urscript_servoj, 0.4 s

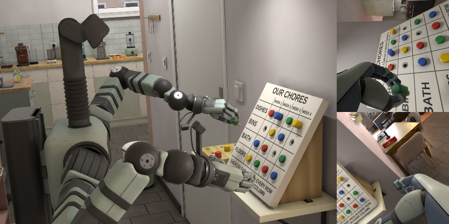R joints 149 106 75 123 67 -21 16, 413 -328 223, 33 93 -18, 82 -38 -43, 81, tips 13 -10 103, 18 89 104, 3 90 105, -11 90 102. L joints 147 57 46 127 26 31 -86, 554 192 202, 75 18 -64, -56 69 -46, 16, tips 13 -24 104, 20 -53 105, 6 -54 105, -8 -36 47. Torso joints 652. Base. Camera 167 -1297 585, 11 97 -22, 99 -12 -6
servoj([2.6092, 1.8517, 1.3154, 2.1413, 1.1613, -0.3694, 0.2761]) # right
rq_move(0) # right
set_thumb([0.013, -0.010, 0.103]) # right
set_index([0.018, 0.089, 0.104]) # right
set_middle([0.003, 0.090, 0.105]) # right
set_ring([-0.011, 0.090, 0.102]) # right
servoj([2.5638, 0.9933, 0.8106, 2.2231, 0.4547, 0.5449, -1.5060]) # left
rq_move(203) # left
set_thumb([0.013, -0.024, 0.104]) # left
set_index([0.020, -0.053, 0.105]) # left
set_middle([0.006, -0.054, 0.105]) # left
set_ring([-0.008, -0.036, 0.047]) # left
set_torso([0.652])
set_base([0.000, 0.000, 0.0000])

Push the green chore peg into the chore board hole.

servoj([2.6081, 1.8548, 1.3136, 2.1435, 1.1596, -0.3683, 0.2742]) # right
servoj([2.3665, 0.8260, 0.8707, 2.1010, 0.1548, 0.5960, -1.8165]) # left
rq_move(249) # left
set_thumb([0.015, -0.040, 0.099]) # left
set_index([0.019, -0.045, 0.103]) # left
set_middle([0.005, -0.046, 0.102]) # left
set_ring([-0.008, -0.035, 0.047]) # left
set_torso([0.654])
